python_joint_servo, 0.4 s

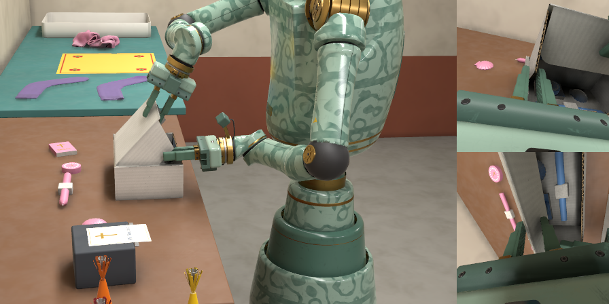R joints 72 12 -85 109 82 -123 44, 443 9 177, 46 -1 -89, -89 1 -46, 27. L joints 15 31 -73 110 -47 -84 -60, 415 111 109, 100 -2 -6, -2 -100 -2, 13. Torso joints 345. Base. Camera 525 1687 667, -15 -93 -33, -99 15 3
right.servo_j([1.249, 0.210, -1.483, 1.908, 1.423, -2.145, 0.765])
right.gripper.move(0.027)
left.servo_j([0.264, 0.547, -1.266, 1.915, -0.824, -1.463, -1.048])
left.gripper.move(0.013)
torso.move(0.345)
base.move(0.000, 0.000, 0.000)

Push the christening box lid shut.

right.servo_j([1.190, 0.213, -1.592, 1.983, 1.197, -2.177, 0.873])
right.gripper.move(0.025)
left.servo_j([0.158, 0.623, -1.299, 2.075, -0.862, -1.573, -1.015])
left.gripper.move(0.040)
